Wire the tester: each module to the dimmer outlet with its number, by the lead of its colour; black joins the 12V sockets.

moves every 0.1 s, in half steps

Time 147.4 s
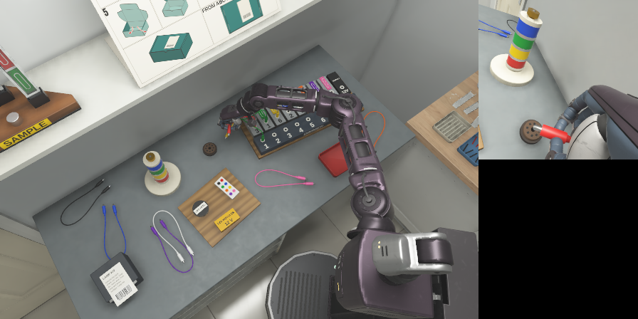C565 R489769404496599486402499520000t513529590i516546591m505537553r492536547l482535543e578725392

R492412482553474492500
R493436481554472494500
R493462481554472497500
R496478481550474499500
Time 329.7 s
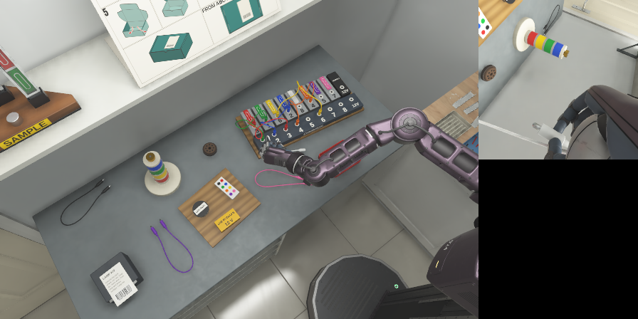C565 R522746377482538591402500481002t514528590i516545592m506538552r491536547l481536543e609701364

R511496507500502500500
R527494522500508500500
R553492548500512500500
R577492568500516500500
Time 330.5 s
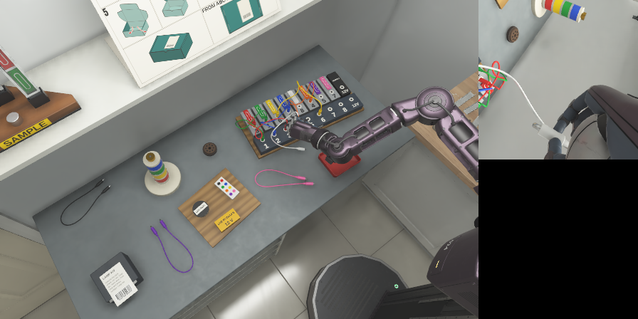C565 R547746400496538592400500496002t514528591i516545592m506538552r491536547l481536543e628698378

R596532585502516499500e576514535
R583542574500516500500e561518525
R558540552500514500500
R534530531500510500500
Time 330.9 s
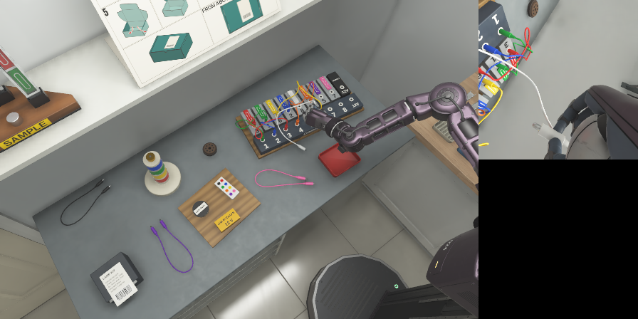C565 R562754414505538592400500505002t514528591i516545592m506538552r491536547l481536543e640701383

R516518512
hold
hold
hold
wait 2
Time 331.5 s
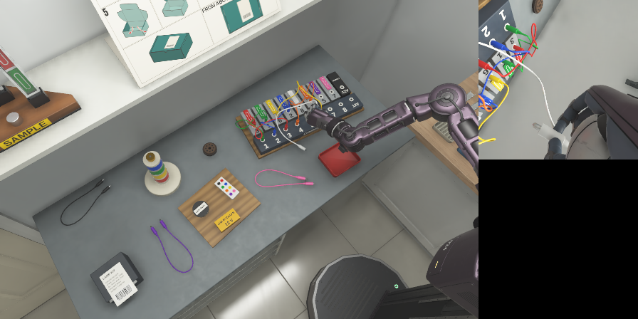C565 R563755415506538592400500506002t514528591i516545592m506538552r491536547l481536543e641703383

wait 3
B500500501
B503496510
B507489527
B512482546
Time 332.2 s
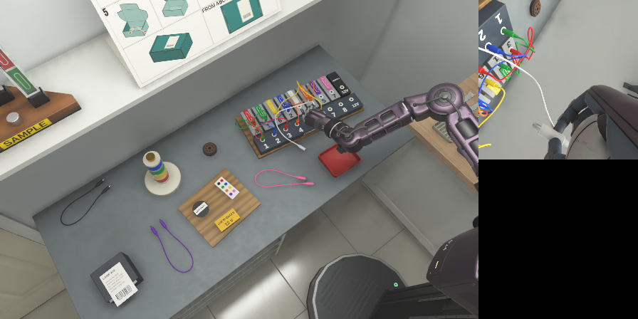C565 R559755413503537593400500503002t514528591i516545592m506538552r491536547l481536543e637703385

B516478559
B518476565
B517477561
B513481551
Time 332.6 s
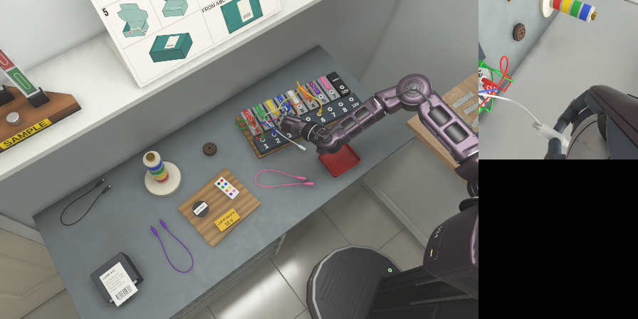C565 R535756408487538592401500486002t514528590i516545592m506538552r491536547l481536543e618703392

B509487534
B504495515
hold
hold
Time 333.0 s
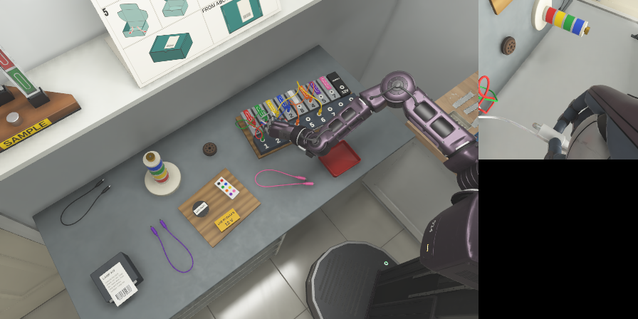C565 R527755404482538591402500480002t514528590i516545592m506538552r491536547l481536543e610703394

hold
hold
Rt505524485i507476475
hold
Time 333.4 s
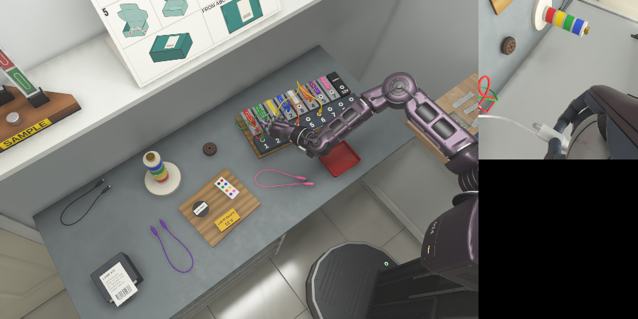C565 R528755404482538591402500480002t514528591i516545592m506538552r491536547l481536543e611703394

hold
hold
hold
hold
